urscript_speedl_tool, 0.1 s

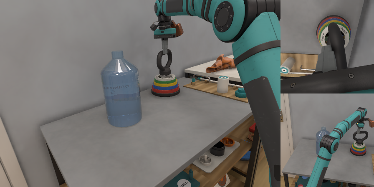R 129 138 998, 0 100 0, -82 0 58, 0. Base. Camera 394, -3 35 94, 100 7 0

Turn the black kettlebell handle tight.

speedl(in_tool([-0.037, 0.023, -0.079, 0.00, 0.00, 0.00]), a=5)
rq_move(255)
set_base([0.000, 0.000, 0.00])
